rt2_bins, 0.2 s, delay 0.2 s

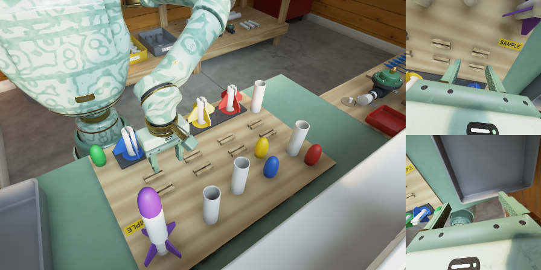R 478 -254 249, 0 0 -100, 0 -100 0, 110. L 523 156 130, -1 0 -100, 16 -99 0, 57. Base. Camera 909 68 620, -63 30 -71, 43 90 1

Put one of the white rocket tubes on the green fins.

0 128 128 128 128 128 128 0 162 143 136 128 128 128 122 128 128 128
